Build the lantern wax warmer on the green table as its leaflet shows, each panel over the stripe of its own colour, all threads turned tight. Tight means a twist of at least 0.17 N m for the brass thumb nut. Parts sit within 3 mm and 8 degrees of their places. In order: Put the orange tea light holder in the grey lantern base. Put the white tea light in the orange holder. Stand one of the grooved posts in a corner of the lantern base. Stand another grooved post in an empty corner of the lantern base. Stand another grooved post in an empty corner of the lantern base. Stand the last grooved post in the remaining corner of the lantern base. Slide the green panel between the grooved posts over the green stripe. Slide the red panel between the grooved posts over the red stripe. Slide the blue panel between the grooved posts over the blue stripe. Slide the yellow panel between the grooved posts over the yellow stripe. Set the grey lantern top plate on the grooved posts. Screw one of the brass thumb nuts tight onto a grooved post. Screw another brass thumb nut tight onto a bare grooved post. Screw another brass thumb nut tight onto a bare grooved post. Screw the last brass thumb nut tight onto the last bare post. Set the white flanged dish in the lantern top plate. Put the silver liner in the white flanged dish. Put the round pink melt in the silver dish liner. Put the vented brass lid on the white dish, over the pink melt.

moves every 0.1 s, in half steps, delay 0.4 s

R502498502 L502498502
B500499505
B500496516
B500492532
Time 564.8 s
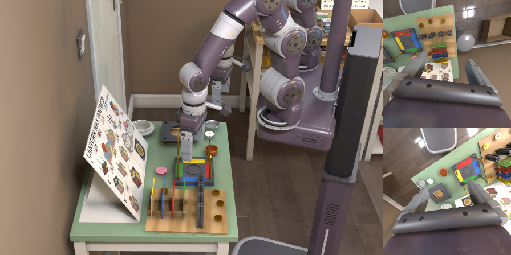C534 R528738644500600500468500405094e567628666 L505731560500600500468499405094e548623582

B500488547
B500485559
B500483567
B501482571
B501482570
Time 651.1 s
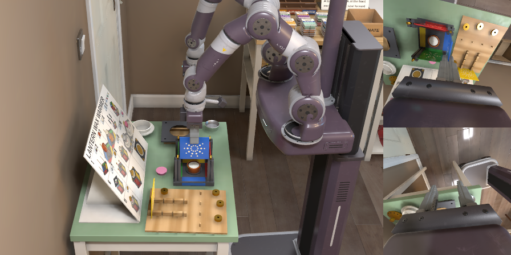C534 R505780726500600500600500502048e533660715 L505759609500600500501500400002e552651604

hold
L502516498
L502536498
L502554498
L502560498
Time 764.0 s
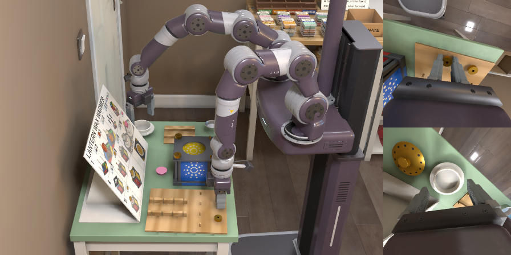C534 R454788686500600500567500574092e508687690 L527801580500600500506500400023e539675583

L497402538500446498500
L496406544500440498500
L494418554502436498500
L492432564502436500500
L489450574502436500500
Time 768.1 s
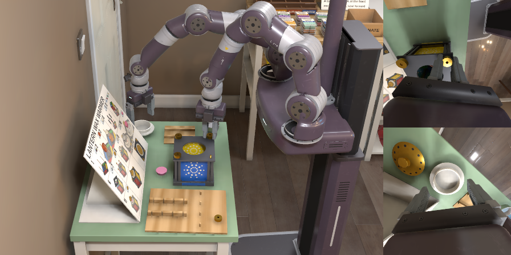C534 R454788686500600500567500574092e508687690 L519773637499600500590500457023e552656620

L500498500500604500500
L500498500500604500500
L500498500500604500500
L500498500500604500500
L500498500500604500500
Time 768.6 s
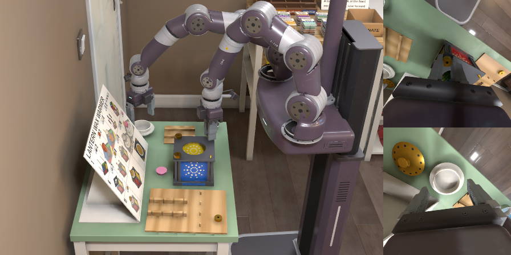C534 R454788686500600500567500574092e508687690 L519773637499600500516500401022e552656620

L500498500500604500500
L500498500500604500500
L500498500500604500500
L500498500500604500500
L500498500500604500500
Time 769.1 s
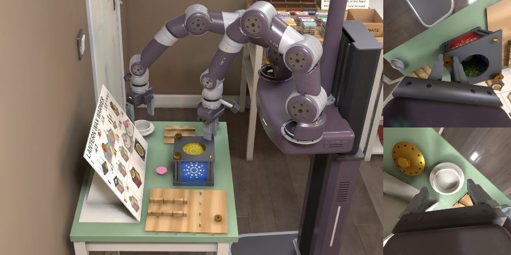C534 R454788686500600500567500574092e508687690 L519773637499600500428500431022e552656620

L502498500500604500500
L502498500500604500500
L502498500500604500500
L502498500500604500500
L502498500500604500500
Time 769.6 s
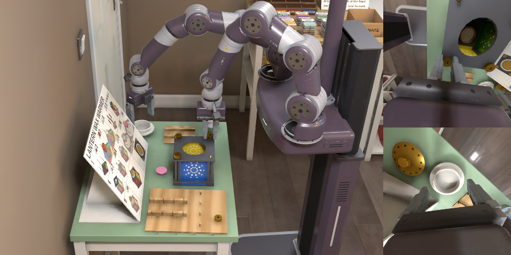C534 R454788686500600500567500574092e508687690 L519773637499600500401499511022e552656620

L502498500500604500500
L502498500500604500500
L502498500500604500500
L502498500500596500500
L502498500500562500500
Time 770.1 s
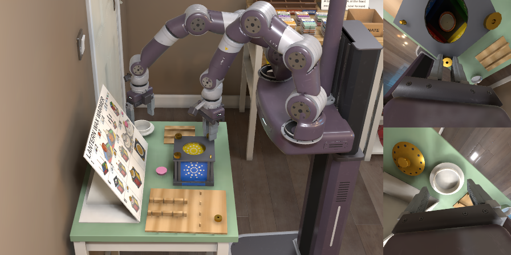C534 R454788686500600500567500574092e508687690 L519773637499600500461500592022e552656620

hold
hold
hold
L502498498500500500510
hold
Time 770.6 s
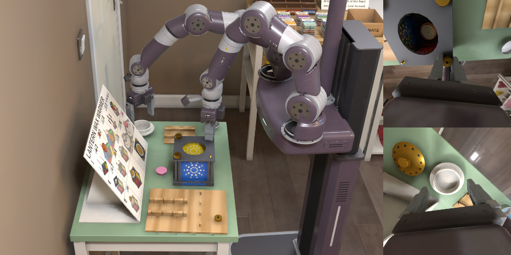C534 R454788686500600500567500574092e508687690 L519773637499600500526500597022e552656620

hold
hold
L502500500500476500500
L502500500500434500500
L502498500500406500500
L502498498500396500500
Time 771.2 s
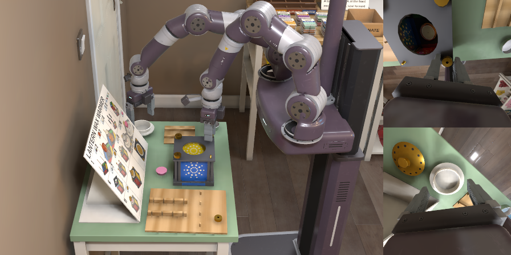C534 R454788686500600500567500574092e508687690 L519773637499600500526500597032e552656620

L502498498500394500500
L502498500500394500500
L502498500498394500500
L502500498498394500500
L502500498500394500500
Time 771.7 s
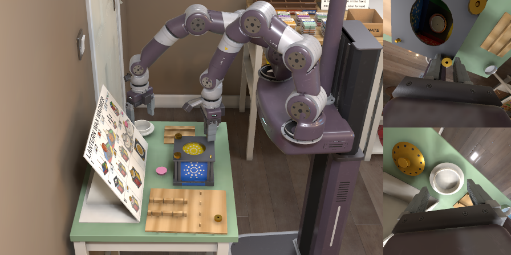C534 R454788686500600500567500574092e508687690 L519773637500600500457500590032e552656620

L502498500500394502500
L502498500500394502500
L504498500500394500500
L504498498500396500500
L502498498500396500500
